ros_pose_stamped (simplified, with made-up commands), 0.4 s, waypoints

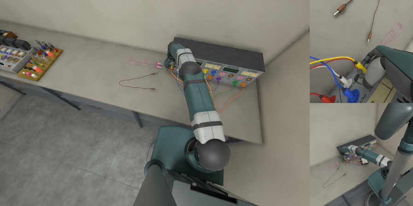R 714 226 953, 21 -54 -81, 1 83 -55, 3, tips 18 33 106, 18 58 108, 6 46 62. Base. Camera -2 189 1756, 40 11 -91, 26 -96 0
pose: {position: {x: 0.7144, y: 0.2264, z: 0.9532}, orientation: {x: -0.026, y: 0.952, z: -0.288, w: 0.103}}
gripper: {position: 0.0031}
thumb: {thumb_x: 0.0180, thumb_y: 0.0335, thumb_z: 0.1064}
index: {index_x: 0.0183, index_y: 0.0576, index_z: 0.1081}
middle: {middle_x: 0.0061, middle_y: 0.0455, middle_z: 0.0620}
base: {forward: 0.0000, left: 0.0000, turn_left: 0.000}

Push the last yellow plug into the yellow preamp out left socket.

pose: {position: {x: 0.7234, y: 0.2279, z: 0.9559}, orientation: {x: -0.041, y: 0.946, z: -0.275, w: 0.166}}
gripper: {position: 0.0000}
thumb: {thumb_x: 0.0190, thumb_y: 0.0435, thumb_z: 0.1014}
index: {index_x: 0.0203, index_y: 0.0476, index_z: 0.1021}
middle: {middle_x: 0.0061, middle_y: 0.0455, middle_z: 0.0630}
base: {forward: -0.0001, left: 0.0000, turn_left: 0.000}
